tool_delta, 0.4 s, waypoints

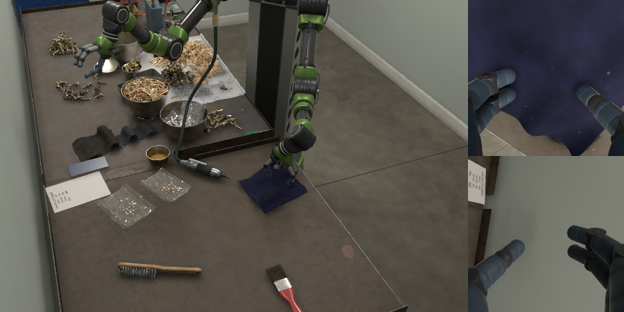R -522 884 1539, -56 39 -73, -24 -92 -31, 45, tips 0 -32 145, 12 31 146, -12 31 146. L 209 1267 1392, 2 100 0, -90 2 43, 65, tips 0 42 146, 12 -40 147, -12 -41 147. Camera 1286, 2 64 77, 100 -2 0

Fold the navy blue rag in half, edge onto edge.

R500500500500500500501t500500500i500500500m500500500 L484494505500500488501t500501500i500500500m500500500
